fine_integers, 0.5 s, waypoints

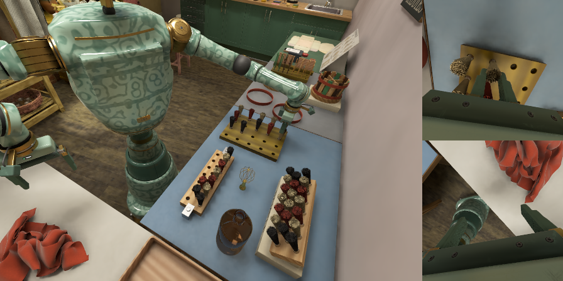R 312 -341 207, 1 0 -100, 0 -100 0, 110. L 485 569 92, 1 1 -100, 44 -90 0, 24. Base. Camera 827 -158 710, -54 44 -72, 57 82 6
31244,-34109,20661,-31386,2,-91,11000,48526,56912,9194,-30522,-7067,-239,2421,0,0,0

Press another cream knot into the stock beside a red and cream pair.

31232,-34113,20666,-31388,2,-89,11000,48401,56271,15295,-30524,-7066,-243,0,8,-4,-2
